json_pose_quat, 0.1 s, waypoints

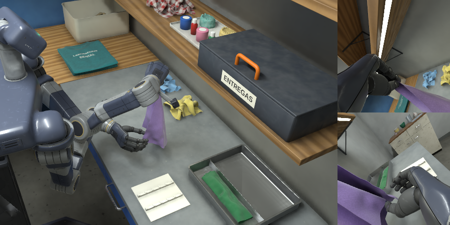R 448 -43 135, 92 -30 -23, -31 -95 0, 34, tips 15 23 124, 21 71 125, 4 71 126, -12 72 122, -28 74 109. L 515 -23 387, 19 68 -71, -70 -41 -58, 0, tips 14 -44 124, 22 -49 125, 5 -48 126, -13 -46 122, -28 -49 109. Base. Camera 13 -1054 1126, 37 69 -62, 89 -45 4
{"right": {"position": [0.448, -0.043, 0.135], "rotation": [0.097, 0.775, -0.124, 0.612], "gripper": 0.034, "thumb": [0.015, 0.023, 0.124], "index": [0.021, 0.071, 0.125], "middle": [0.004, 0.071, 0.126], "ring": [-0.012, 0.072, 0.122], "little": [-0.028, 0.074, 0.109]}, "left": {"position": [0.515, -0.023, 0.387], "rotation": [0.378, -0.836, 0.392, 0.063], "gripper": 0.000, "thumb": [0.014, -0.044, 0.124], "index": [0.022, -0.049, 0.125], "middle": [0.005, -0.048, 0.126], "ring": [-0.013, -0.046, 0.122], "little": [-0.028, -0.049, 0.109]}, "base": [0.000, 0.000, 0.000]}

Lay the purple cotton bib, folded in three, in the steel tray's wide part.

{"right": {"position": [0.459, -0.049, 0.132], "rotation": [0.097, 0.776, -0.124, 0.611], "thumb": [0.015, 0.022, 0.124], "index": [0.021, 0.072, 0.125]}, "left": {"position": [0.514, -0.024, 0.388], "thumb": [0.019, -0.073, 0.108], "index": [0.018, -0.031, 0.117], "middle": [0.005, -0.038, 0.120], "ring": [-0.013, -0.047, 0.122], "little": [-0.028, -0.050, 0.109]}, "base": [0.000, -0.001, 0.000]}
